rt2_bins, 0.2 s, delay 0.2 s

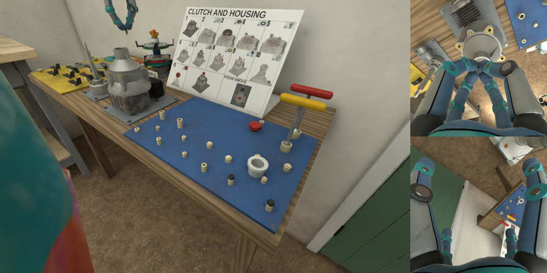R 383 -249 1301, 0 0 -100, 0 100 0, 126, tips 0 -73 123, 72 0 123, 0 72 123, -72 0 123. L 354 607 1037, 0 1 -100, 44 -90 -1, 7, tips 0 10 123, 11 0 124, 0 -10 123, -10 0 123. Base. Head 47 37. Camera 135 64 1088, 54 58 -61, 73 -68 0

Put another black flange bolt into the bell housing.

0 128 128 128 128 128 128 0 128 128 128 128 128 128 128 128 128 128 128 128 129 137 103 129 128 107 255 128 128 128 127 129 128 128 128 128 128 128 128 128 128 128 128 128
